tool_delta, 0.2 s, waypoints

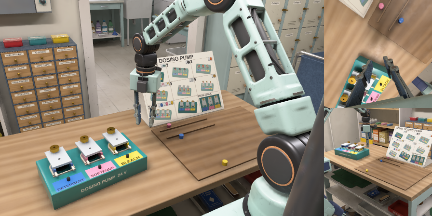R -48 495 852, -1 100 0, 98 1 -22, 36. Base. Camera 635, 1 46 89, 100 -3 0

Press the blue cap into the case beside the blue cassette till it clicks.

R542550508499500479500 B500500500
